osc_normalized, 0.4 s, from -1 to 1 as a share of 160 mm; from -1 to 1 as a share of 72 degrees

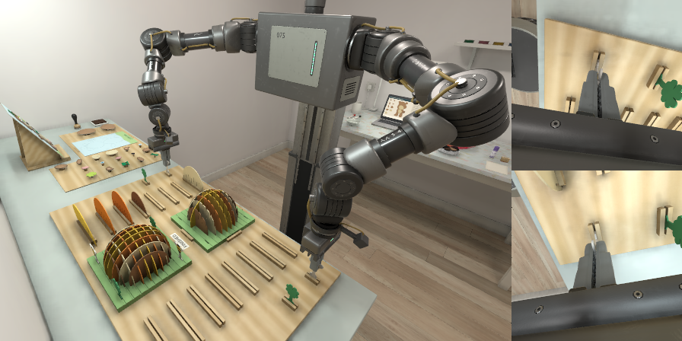R 449 -362 73, 0 0 -100, 100 0 0, 2. L 450 367 71, 0 0 -100, 100 0 0, 2. Base. Camera 913 555 613, -65 -58 -50, -69 72 5

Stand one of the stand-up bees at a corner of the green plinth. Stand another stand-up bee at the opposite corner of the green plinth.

[0.063, 0.146, 0.428, 0.000, 0.000, 0.000, 1.00, -0.013, -0.073, 0.326, 0.000, 0.000, 0.000, 1.00, 0.000, 0.000, 0.000]
